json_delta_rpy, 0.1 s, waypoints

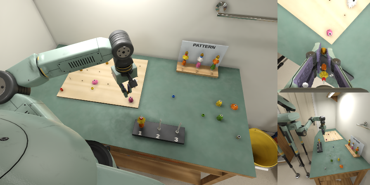R 578 8 148, 1 1 -100, 66 -75 0, 13. Base. Camera 178 -151 738, 56 15 -82, 22 -97 -2

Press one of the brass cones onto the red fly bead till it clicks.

{"arm": {"position": {"x": -51.7, "y": -42.7, "z": 10.0}, "rotation": {"roll": -0.5, "pitch": 0.5, "yaw": -17.8}, "grip": 0.00}, "base": {"forward": -0.6, "left": -0.4, "turn_left": 0.0}}
